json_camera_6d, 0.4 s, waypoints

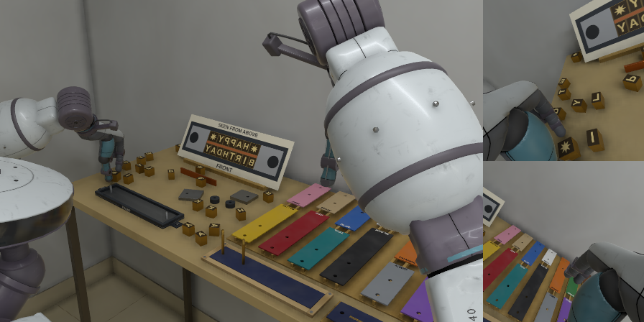R 173 1 725, -1 92 38, 64 -29 71, 119, tips 21 -14 152, 30 130 154, 6 130 155. L -368 27 1323, 0 91 41, -18 41 -89, 24, tips 21 -27 153, 22 -89 155, 9 -55 93. Base. Camera 562, 1 -92 -38
{"right": {"position": [0.173, 0.001, 0.725], "rotation": [-0.766, -0.251, 0.592, 0.643, -0.286, 0.710], "gripper": 0.119, "thumb": [0.021, -0.014, 0.152], "index": [0.030, 0.130, 0.154], "middle": [0.006, 0.130, 0.155]}, "left": {"position": [-0.368, 0.027, 1.323], "rotation": [0.983, 0.078, -0.166, -0.184, 0.407, -0.895], "gripper": 0.024, "thumb": [0.021, -0.027, 0.153], "index": [0.022, -0.089, 0.155], "middle": [0.009, -0.055, 0.093]}, "base": [0.000, 0.000, 0.000]}

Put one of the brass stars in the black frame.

{"right": {"position": [0.173, 0.001, 0.725], "rotation": [-0.766, -0.251, 0.592, 0.643, -0.286, 0.710], "gripper": 0.119, "thumb": [0.021, -0.014, 0.152], "index": [0.030, 0.130, 0.154], "middle": [0.006, 0.130, 0.155]}, "left": {"position": [-0.368, 0.036, 1.326], "rotation": [0.983, 0.078, -0.166, -0.184, 0.407, -0.895], "gripper": 0.024, "thumb": [0.021, -0.027, 0.153], "index": [0.022, -0.089, 0.155], "middle": [0.009, -0.055, 0.093]}, "base": [0.000, 0.000, 0.000]}
